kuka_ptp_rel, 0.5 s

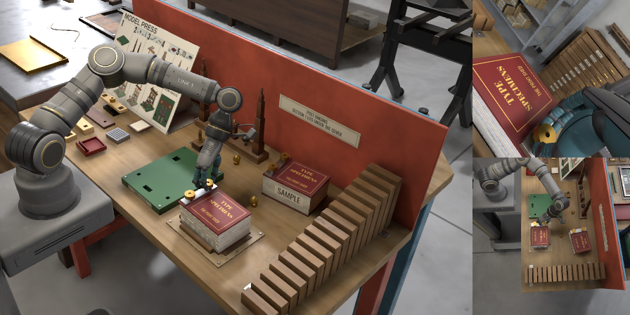R joints -18 61 -71 85 25 90 115, 374 -240 982, 1 -1 -100, -98 -18 0, 19, tips 12 23 104, 18 55 105, 3 55 105. Torso joints 593. Base. Camera -234 -948 1765, 56 57 -60, 72 -69 3

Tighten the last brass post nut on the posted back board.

PTP_REL {A1 12.18, A2 2.81, A3 1.73, A4 -9.33, A5 13.84, A6 15.56, A7 27.75}
GRIP(4.5)
SET_thumb({thumb_x 1.7, thumb_y 0.3, thumb_z 0.9})
